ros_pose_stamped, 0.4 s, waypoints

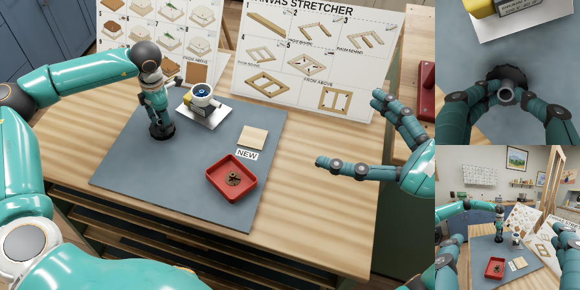R 412 -206 371, 37 93 -8, 93 -36 12, 126, tips 0 -75 146, 12 74 147, -12 74 147. L 544 262 52, 1 3 -100, -55 -83 -3, 15, tips 0 16 145, 12 -17 146, -12 -16 147. Base. Camera 16 -164 808, 54 26 -80, 38 -92 -5
right_pose: {position: {x: 0.4116, y: -0.2063, z: 0.3705}, orientation: {x: -0.581, y: -0.448, z: -0.585, w: 0.346}}
right_gripper: {position: 0.1261}
right_thumb: {thumb_x: 0.0000, thumb_y: -0.0749, thumb_z: 0.1456}
right_index: {index_x: 0.0115, index_y: 0.0736, index_z: 0.1467}
right_middle: {middle_x: -0.0115, middle_y: 0.0736, middle_z: 0.1467}
left_pose: {position: {x: 0.5442, y: 0.2624, z: 0.0523}, orientation: {x: -0.957, y: 0.288, z: -0.001, w: 0.017}}
left_gripper: {position: 0.0153}
left_thumb: {thumb_x: 0.0000, thumb_y: 0.0161, thumb_z: 0.1453}
left_index: {index_x: 0.0115, index_y: -0.0166, index_z: 0.1462}
left_middle: {middle_x: -0.0115, middle_y: -0.0160, middle_z: 0.1466}
base: {forward: 0.0000, left: 0.0000, turn_left: 0.000}

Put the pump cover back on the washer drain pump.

right_pose: {position: {x: 0.4117, y: -0.2063, z: 0.3703}, orientation: {x: -0.581, y: -0.448, z: -0.585, w: 0.346}}
left_pose: {position: {x: 0.5452, y: 0.2625, z: 0.0662}, orientation: {x: -0.957, y: 0.288, z: -0.001, w: 0.017}}
left_gripper: {position: 0.0003}
left_thumb: {thumb_x: 0.0000, thumb_y: 0.0091, thumb_z: 0.1430}
left_index: {index_x: 0.0115, index_y: -0.0106, index_z: 0.1452}
left_middle: {middle_x: -0.0115, middle_y: -0.0100, middle_z: 0.1447}
base: {forward: 0.0000, left: -0.0002, turn_left: 0.000}
